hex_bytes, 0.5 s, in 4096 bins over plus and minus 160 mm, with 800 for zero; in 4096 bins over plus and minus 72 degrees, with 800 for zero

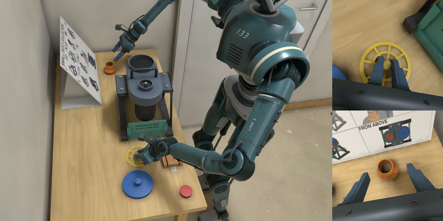R -211 980 1354, -64 76 -14, -21 0 98, 75. L -47 1063 766, -55 75 35, 54 0 84, 16. Base. Camera 1084, 5 72 70, 100 -6 0

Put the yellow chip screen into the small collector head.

80080080080080080050A9D78215C9800800800FEF800800800
